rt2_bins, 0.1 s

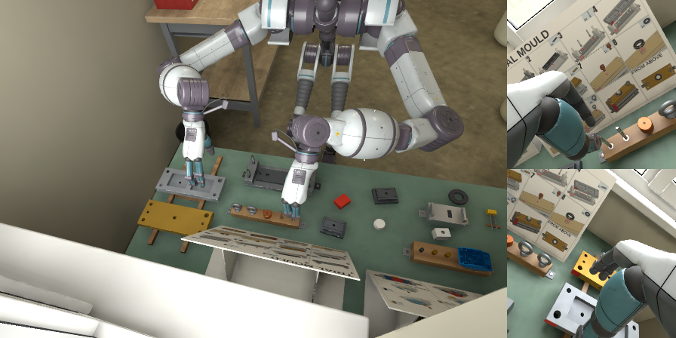R 775 -306 141, 1 1 -100, 100 1 1, 110, tips 22 -8 153, 34 123 155, 9 123 155. L 856 10 116, 8 -1 -100, -100 0 -8, 5, tips 22 -40 153, 24 -76 155, 8 -54 93. Base. Camera 1256 88 925, -52 -24 -82, -26 96 -11

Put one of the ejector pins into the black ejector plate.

0 128 128 128 128 128 128 19 128 128 128 128 128 128 128 128 128 128 128 120 128 128 128 244 128 128 128 128 128 128 128 128 128 128 128 128
